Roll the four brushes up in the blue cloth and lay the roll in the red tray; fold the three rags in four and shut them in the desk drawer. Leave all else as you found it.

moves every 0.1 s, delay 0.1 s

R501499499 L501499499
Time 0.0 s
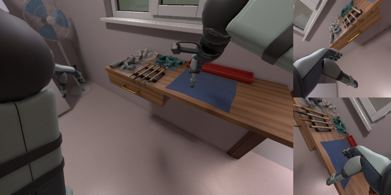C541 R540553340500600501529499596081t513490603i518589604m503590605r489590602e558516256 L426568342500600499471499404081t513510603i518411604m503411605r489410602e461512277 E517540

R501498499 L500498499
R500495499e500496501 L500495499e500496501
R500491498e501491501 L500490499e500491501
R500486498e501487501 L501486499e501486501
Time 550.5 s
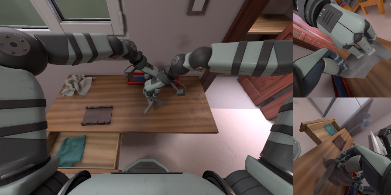C555 R504608326500600500400500500000t511535603i523543604m503548605r489544603e581532289 L504608345500600500400500501000t513465603i514451605m504453605r490458603e434535298 E500555

hold
hold
hold
hold
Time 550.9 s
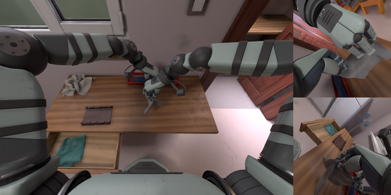C555 R504608326500600500400500500000t511535603i523543604m503548605r489544603e581532289 L504608345500600500400500501000t513465603i514451605m504453605r490458603e434535298 E500555

hold
hold
hold
hold
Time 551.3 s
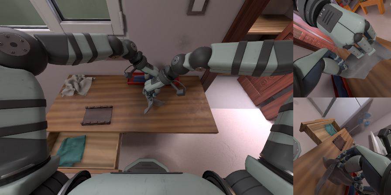C555 R504608326500600500400500500000t511535603i523543604m503548605r489544603e581532289 L504608345500600500400500501000t513465603i514451605m504453605r490458603e434535298 E500555

hold
hold
hold
hold
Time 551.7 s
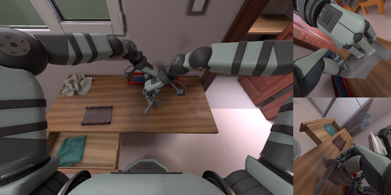C555 R504608326500600500400500500000t511535603i523543604m503548605r489544603e581532289 L504608345500600500400500501000t513465603i514451605m504453605r490458603e434535298 E500555

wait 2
B499501500
B493504500
B482510500
L498498496 B470516500
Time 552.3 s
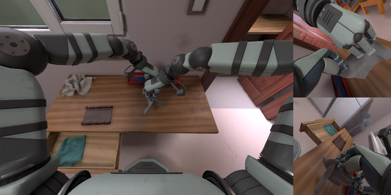C556 R504608325500600500400500500000t511535603i523543604m503548605r489544603e581532288 L504608345500600500400500501000t513465603i514451605m504453605r490458603e434535297 E500555

B460522499
B453526499
B448530500
B444531500
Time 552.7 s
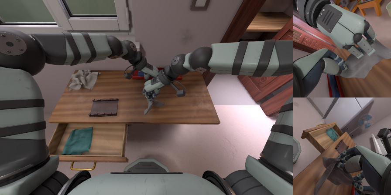C556 R504607325500600500400500500000t511535603i523543604m503548605r489543603e581532289 L504608344500600500400500501000t513465603i514451606m504453605r490458603e433534297 E500555

B444531500
B446530500
B451528500
B457524499
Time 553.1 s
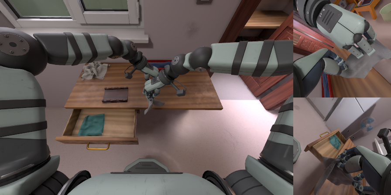C555 R504608326500600500400500500000t511535603i523543604m503548605r489543603e581532290 L504608345500600500400500501000t513465603i514451606m504453605r490458603e434535298 E500555

B465519499
B476514500
B487507500
hold
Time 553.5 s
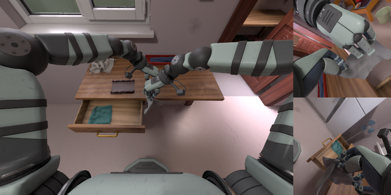C555 R504608326501600500400501500000t511535603i523543604m503548605r489543603e581532290 L505608346500600500400500501000t513465603i514451606m504453605r490458603e435535298 E500555

hold
hold
hold
hold
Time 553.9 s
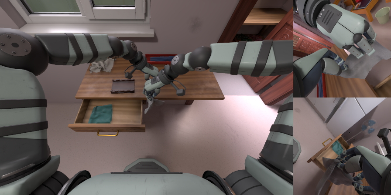C556 R504608326500600500400500500000t511535603i523543604m503548605r489543603e581532289 L504609345500600500400500501000t513465603i514451606m504453605r490458603e434535297 E500555

hold
hold
hold
hold
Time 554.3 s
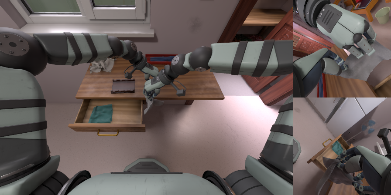C555 R504608326500600500400500500000t511535603i523543604m503548605r489543603e581532290 L504608345500600500400500501000t513465603i514451606m504453605r490458603e434535298 E500555

hold
hold
E508501
E528504
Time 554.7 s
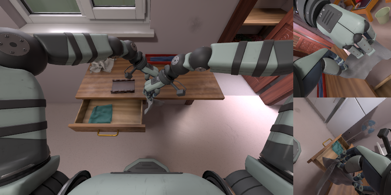C555 R504608325500600500400500500000t511535603i523543604m503548605r489543603e581532289 L504608345500600500400500501000t513465603i514451606m504453605r490458603e434535298 E500555

E551507
E561508
E548506
hold
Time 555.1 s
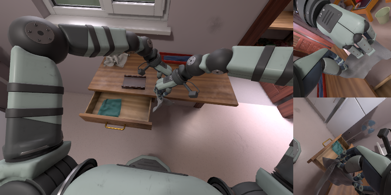C557 R519607324500600500401500517000t511535603i523543604m503548605r489543603e589532275 L523608343500600500401500517000t513465603i514451606m504453605r490458603e446534307 E509556

hold
hold
hold
hold
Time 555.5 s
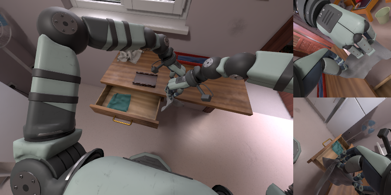C557 R527607321500600500403500526000t511535603i523543604m503548605r489543603e593531267 L533608340500600500403500526000t513465603i514451606m504453605r490458603e453534312 E515557

hold
R502512498504500499500 L502512498504500499500
R504525498507500498500 L504526498507500498500
R505531498508500498500 L505532498508500498500
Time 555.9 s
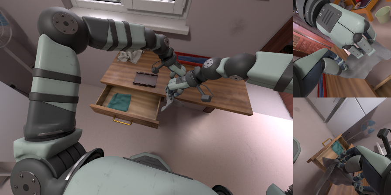C557 R528609322501600502403500526000t511535603i523543604m503548605r489543603e593532267 L534609340500600502403500526000t513465603i514451606m504453605r490458603e453534312 E515557

R505531498508500498500 L504531499508500498500
R504529497509500498500 L503530498508500497500
R503529497509500498500 L503529497508500497500
R502529497506500499500 L502529498506500498500
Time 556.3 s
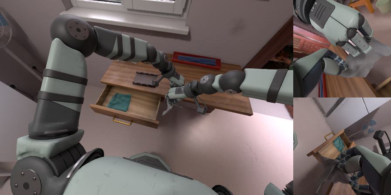C557 R530622322504599514403500526000t511535603i523543604m503548605r489544603e595537269 L535623340504599514404500526000t513464603i514451606m504453605r490458603e456539315 E515557

R501529497503500499500 L501530499504500499500
R501530498 L502530499
R501529498501500500500e502523511 L501529499
R501525498 L501525499
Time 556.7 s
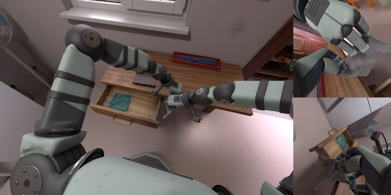C557 R531635321505598519403500526000t511535603i523543604m503548605r489544603e596543273 L537636340505598520404500526000t513464603i514451606m504453605r490458603e459545317 E515557

R499519498 L499520499
R492511500 L493512501
R485506502 L485506503
R478503504 L479503505e484504504
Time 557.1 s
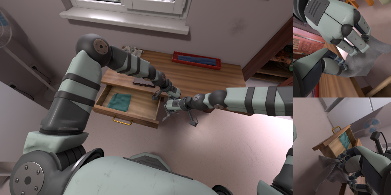C557 R531644321505598520403500526000t511535603i523543604m503548605r488544603e595550277 L537644339505598520404500526000t513464603i514451606m504453605r490458603e460551319 E515557

R475503506 L475503507
R475503505 L475504506
R477503505 L477504506
R478504504 L479504505
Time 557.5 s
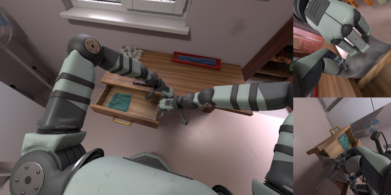C557 R523646324505598520403500526000t511535603i523543604m503548605r488544603e589552283 L528647342506598520404500526000t513464603i514451606m504453605r490458603e453551320 E515557

R478504504 L479504505
R478505504 L479505505
R479507504 L480507505
R480509504 L481509504
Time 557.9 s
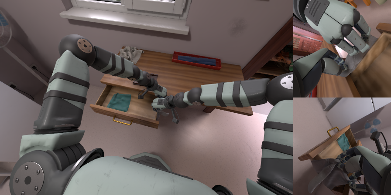C557 R513649326505598520403500526000t511535603i523543604m503548605r488544603e581554288 L518649345506598520404500526000t513464603i514451606m504453605r490458603e448552321 E515557

R481510503e486513509 L482511504
R482511503e485515509 L482513504
R482513503e486515508 L483513504
R482513503 L483513504
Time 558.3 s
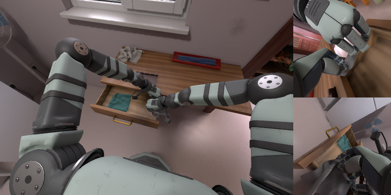C557 R506653328505598520403500526000t511535603i523543604m503548605r488544603e575559291 L512653346506598520403500526000t513464603i514451606m504453605r490458603e443555321 E515557

R483513503 L483513504
R483512503 L484512504
R483510503 L484512504
R483510503 L485511504
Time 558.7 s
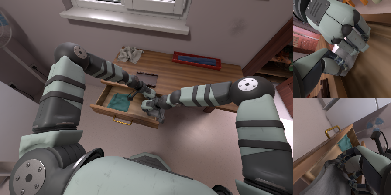C557 R499660330505598520403500526000t511535603i523543604m503548605r488544603e568565294 L503660349506598520404501526000t513464603i514451606m504453605r490458603e440559322 E515557

R485509503 L486509503
R490505501 L491506502
hold
L501499499
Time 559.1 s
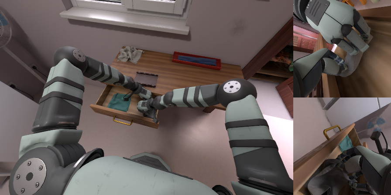C557 R493663332505598520403500526000t511535603i523543604m503548605r488544603e563569296 L498664350506598520403501526000t513464603i514451606m504453605r490458603e437562322 E515557

hold
hold
R494503501 L495503502501500501500
R488507503 L490508504
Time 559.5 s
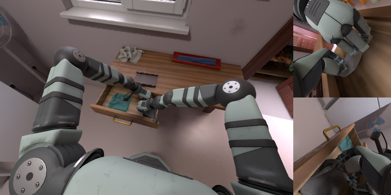C557 R493663332505598520403500526000t511535603i523543604m503548605r488544603e562569296 L498664350506598520403501526000t513464603i514451606m504453605r490458603e437562322 E515557

R486509504 L486510504
R485508504 L485508504
R485506503 L485507504e490509499
R484505503 L485506503
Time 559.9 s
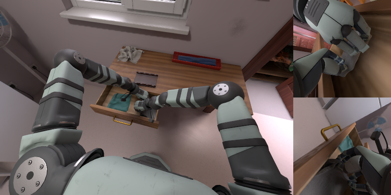C557 R487667334505598520403500526000t511535603i523543604m503548605r488544603e557573296 L492668352505598520403500526000t513464603i514451606m504453605r490458603e436564322 E515557

R484505503 L485505503
R483504503 L484504504
R483503503 L484504504
R483502503 L483503504
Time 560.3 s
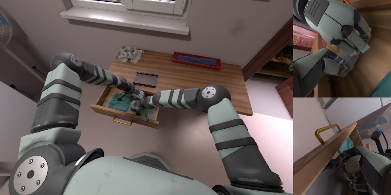C557 R480670336505598520403500526000t511535603i523543604m503548605r488544603e550577297 L486670354505598520403500526000t513464603i514451606m504453605r490458603e432567322 E515557

R483502503 L483502504
R483502503e484512498 L484502503
R483501504 L484502504
R483500504 L484501504
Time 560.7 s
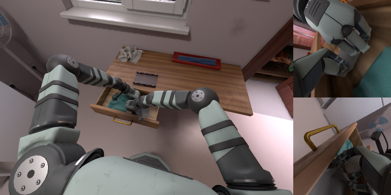C557 R473671338505598520403500526000t511535603i523543604m503548605r488544603e543580296 L478672356505598520403500526000t513464603i514451606m504453605r490458603e428568321 E515557

R483499503e485510496 L483500504
R484499503e486513496 L484500503
R490499501e491510497 L491499501
L498499500
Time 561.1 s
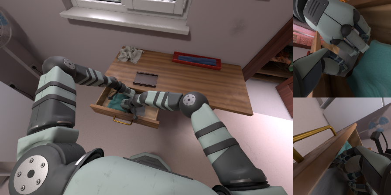C557 R466671340505598520403500526000t511535603i523543604m503548605r488544603e537584295 L471672358505598520403500526000t513464603i514451606m504453605r490458603e425569320 E515557

R501499499
hold
hold
R498500499 L497500500
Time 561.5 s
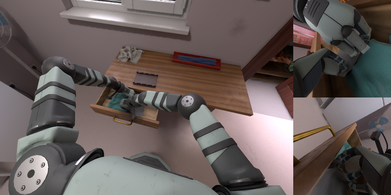C557 R465672340505598520404500526000t511535603i523543604m503548605r488544603e536585294 L470672358505598520403500526000t513464603i514451606m504453605r490458603e425569320 E515557

R496501500 L495501501
R495502500501500500500 L494502501
R496502501e495510497 L495502501
R497500500e497509498 L497501500
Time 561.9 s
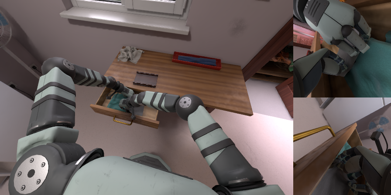C557 R463672340505598520404500526000t511535603i523543604m503548605r488544603e535587294 L469673359505598520403500526000t513464603i514451606m504453605r490458603e424570320 E515557

R500499499
hold
hold
hold
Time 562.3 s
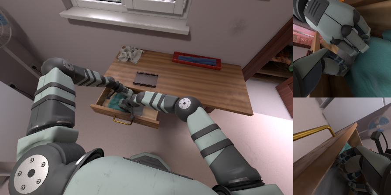C557 R463673341505598520404500526000t511535603i523543604m503548605r488544603e534588293 L468673359505598520403500526000t513464603i514451606m504453605r490458603e424570319 E515557

hold
hold
R501499498 L502499499
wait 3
Rt504521490i494491495r501498499 L499499500t502479490i503517493m500507497
R499498499t503511496i494496498m501495498r501501499 Lt501489496i503512496m500503499r500497500
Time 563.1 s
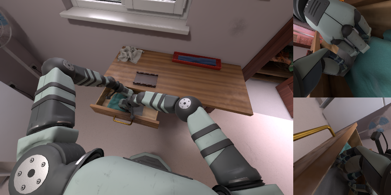C557 R463673341505598520404500526000t511535603i523543604m503548605r488544603e535588293 L468673359505598520403500526000t513464603i514451606m504453605r490458603e424570319 E515557

R498498499t502496501i496505500m500502500r501507499 L498500499t499504500i502500499m500496500r500491500
R498499499t503494502i498504501m500501500r501505499e497506498 L498500499t497505501i500500499m500498500r500494499
R498499499t504490502i499508501m500504500r500507499e498508498 L498499499t497509501i500497500m500495500r500493499
R500499500t502487501i499511500m500507500r500508500e497507499 L498499499t498512501i500492500m500493500r500493500
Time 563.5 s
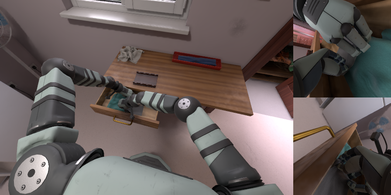C557 R462673341505598520403500526003t511532604i518547605m503550605r490549602e534589293 L467674359505598521403500526005t514468604i517451605m504451605r490451602e424570319 E515557

Rt500491500m500507500r500508500e498503499 Li500491500m500492500r500492500
R501499499i500505500 Lt500505500i500494500
Ri500501500 Li500498500r500497500
hold
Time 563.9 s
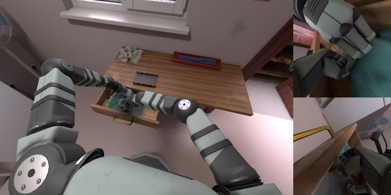C557 R461673341505598520404500526023t513521604i517558605m503557605r490558602e534590293 L466674359505598521403500526024t512479605i517443605m504443605r490443602e423570319 E515557

hold
hold
R498498500e497507498 L497498499
R497498500e496510497 L494497500
Re497507498 L496497500
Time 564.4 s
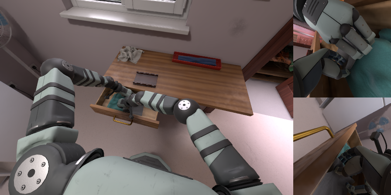C557 R461672341505598520404500526024t513521604i517558605m503557605r490558602e534591292 L465673359505598520403500526024t512479605i517442605m504442605r490442602e423570319 E515557

R500499499
hold
hold
R501494499 L500494499
R501489499500499500500 L501490499
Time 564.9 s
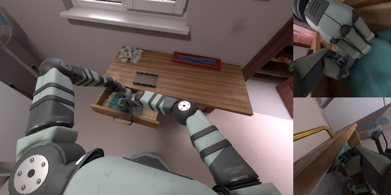C557 R460672341505598520404500526024t513521604i517558605m503557605r490558602e533593292 L465673360505598520403500526024t512479605i517442605m504442605r490442602e422570319 E515557

R501486499 L501486499
R501485498 L501485498
R502482499 L500482498499500500500
R502480499 L500480499
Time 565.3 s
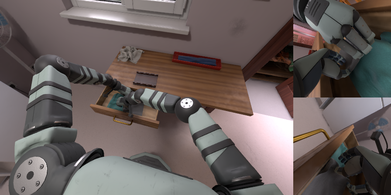C557 R460668341505598520403500525024t513521604i517558605m503557605r490558602e535589293 L465669360505598521403500526024t512479605i517442605m504442605r490442602e422566318 E515557

R502478498 L500478499
R502475498t500498500i500502500m500502500r500502500e506488503 L498475499t500501500i500499500m500499500r500498500
R504471498t500497500i500503500m500503500r500503500e509485503 L496471500t500503500i500497500m500497500r500497500
R506468498e509482504 L494468501
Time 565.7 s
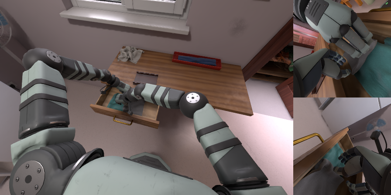C557 R461658341505598520403500525025t513521604i517558605m503558605r490559602e538583295 L464659360505598520403500526024t512479605i517442605m504442605r490442602e420559316 E515557

R508468497e510481504 L491468501
R509470496499502500500t500498500i500502500m500502500r500501500e512484502 L490470502500499500500r500499500
R512473496498507501500t500495500i500505500m500505500r500504500e515485502 L488473503498495500500t501504500i500496500m500496500r500496500
R516476497498511502500t500495500m500505500r500505500 L487476503497491500500t501505500i500495500m500495500r500495500
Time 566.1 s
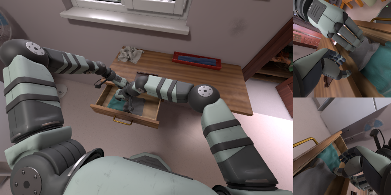C557 R464645340505598520404500527030t513518604i517561605m503561605r490561602e544575296 L461646361505598520403500526030t512482605i517440605m504439605r489439602e416550312 E515557

R523478496498514503500 L484478505496488499500
R529479495497514503500 L482478506496488499500t500503500
R535480494497514503500 L479479508496488499500
R539481494497515503500e538494495 L477481509497489499500
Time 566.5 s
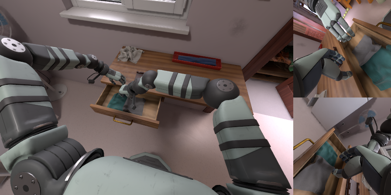C557 R471637339505599517409498542039t512514604i517565605m503565605r490566602e554569297 L455638363504599516401502512039t513486605i517435605m503435605r489435602e411545307 E515557

R543483493497515503500e540497493 L474483509497489500500
R543486493497513503500 L475485509497489500500
R528491495498508502500 L484490506498493500500
hold
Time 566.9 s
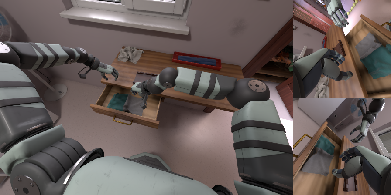C557 R490629336503599511422495562040t512513604i517565605m503566605r490566602e571567294 L443630368502599511400503494040t513487605i517435605m503434605r489434602e406544303 E515557

hold
R500500500
L501499498500500500500
B502504500
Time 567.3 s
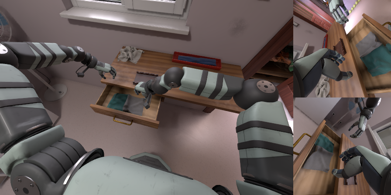C557 R492628336502599510423496564040t512513604i517565605m503566605r490566602e573566293 L441629368502599510400503492040t513487605i517435605m503434605r489434602e406545303 E515557

R501499498 L501499498 B507512500
B512521500
B516530500
B520537499
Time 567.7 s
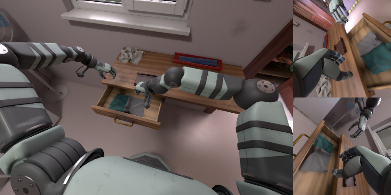C557 R492628337502599510423495564040t512513604i517565605m503566605r490566602e572566295 L441628369502599510400503492040t513487605i517435605m503434605r489434602e405545305 E515557

B525544499
B528549500
B530554500
B531557499
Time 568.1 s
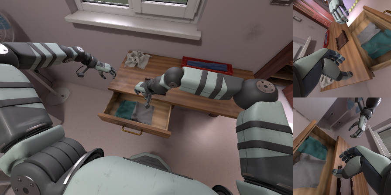C557 R492628337502599510423495564040t512513604i517565605m503566605r490566602e570566296 L441629369502599510400503492040t513487605i517435605m503434605r489434602e403545306 E515557

B533560499
B534561499
B534561499
B533559499
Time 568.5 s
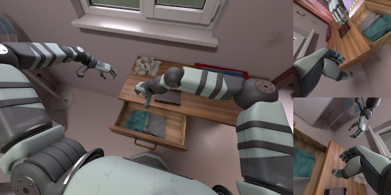C557 R492628336503599510423496564040t512513604i517565605m503566605r490566602e573566293 L441629368502599510400503492040t513487605i517435605m503434605r489434602e406545303 E515557

B531556500
B529552500
B526547499
B523541499
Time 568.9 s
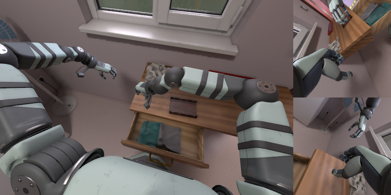C558 R493628336503599510423496564040t512513604i517565605m503566605r490566602e574566293 L442629368503599510400503492040t513487605i517435605m503434605r489434602e406544302 E515557

B518534500
B514526500
B510518500
B505509500
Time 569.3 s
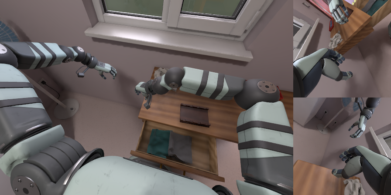C558 R493628336503599510423496564040t512513604i517565605m503566605r490566602e574566292 L442629368503599510400503492040t513487605i517435605m503434605r489434602e407544302 E515557

hold
hold
hold
hold
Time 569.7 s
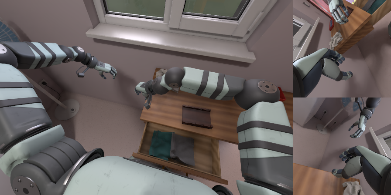C557 R493628336502599510423495564040t512513604i517565605m503566605r490566602e574566293 L442629368502599510400503492040t513487605i517435605m503434605r489434602e406544303 E515557

hold
hold
hold
hold
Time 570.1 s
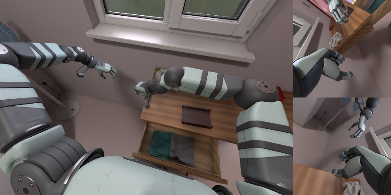C557 R492628336503599510423496564040t512513604i517565605m503566605r490566602e573566293 L441629368502599510400503492040t513487605i517435605m503434605r489434602e406545303 E515557

hold
R504499499 L503499498
R519500500499503500500 L514500495499496500500
R536501500499505501500 L527500492499493500500
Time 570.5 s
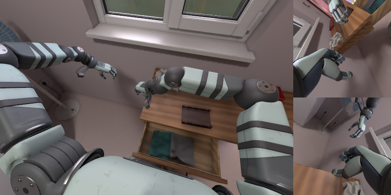C557 R493628336502599510423496564040t512513604i517565605m503566605r490566602e574566293 L442629368502599510400503492040t513487605i517435605m503434605r489434602e406544303 E515557

R545501500498506501500 L534500490499492500500
R546501500498507501500e532505485 L536500490498492500500
R544501501498507501500 L534501490498491500500
R544502501498507501500 L532501490498491500500
